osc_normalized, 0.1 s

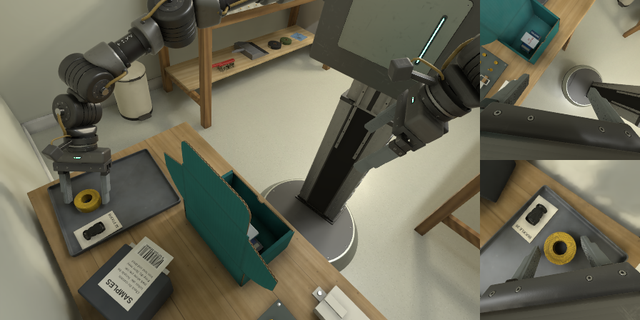R 762 -327 873, 39 39 -83, 71 -71 0, 75. L 373 107 1122, 14 -39 -91, -96 -29 -2, 110. Base. Camera 815 157 1468, -52 -40 -75, -68 73 8

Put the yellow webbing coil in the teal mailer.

[0.002, 0.001, -0.001, 0.000, 0.000, 0.000, 0.05, 0.000, 0.000, 0.000, 0.000, 0.000, 0.000, -1.00, 0.000, 0.000, 0.000]
